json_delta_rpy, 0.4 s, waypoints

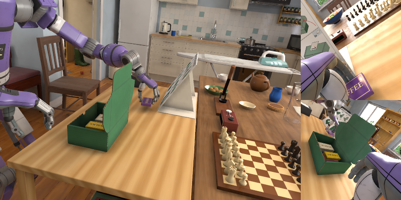R 462 -284 913, 18 20 -96, 64 72 27, 52, tips 15 13 125, 21 80 125, 4 80 125, -13 81 122. L 629 270 831, 1 0 -100, -99 -14 0, 45, tips 16 -15 125, 21 -75 126, 4 -75 126, -13 -75 122. Base. Camera 879 -705 1230, -22 91 -36, 96 27 11

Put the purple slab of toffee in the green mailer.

{"right": {"position": {"x": -0.1, "y": 0.0, "z": 0.1}, "thumb": {"thumb_x": 0.1, "thumb_y": -0.1, "thumb_z": 0.0}, "index": {"index_x": 0.0, "index_y": -0.2, "index_z": -0.1}, "middle": {"middle_x": 0.0, "middle_y": -0.7, "middle_z": 0.0}, "ring": {"ring_x": 0.0, "ring_y": -0.4, "ring_z": 0.0}}, "left": {"position": {"x": -46.9, "y": -38.3, "z": 42.5}, "rotation": {"roll": 0.1, "pitch": -0.1, "yaw": -19.9}, "grip": 0.32, "thumb": {"thumb_x": 0.2, "thumb_y": -19.1, "thumb_z": -3.1}, "index": {"index_x": -0.6, "index_y": 10.4, "index_z": -1.1}, "middle": {"middle_x": 0.2, "middle_y": 5.3, "middle_z": -1.1}, "ring": {"ring_x": 0.3, "ring_y": 2.9, "ring_z": -0.9}}, "base": {"forward": 0.0, "left": -0.2, "turn_left": 0.0}}
